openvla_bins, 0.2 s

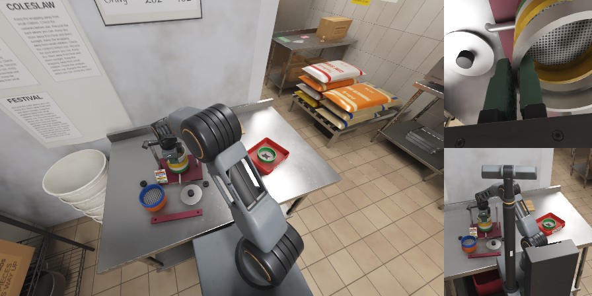R -218 53 750, 0 67 75, -16 -74 66, 8. Base. Head -18 48. Camera 747, 0 -66 -75

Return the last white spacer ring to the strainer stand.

128 130 132 127 129 129 0 128 128 128 128 128
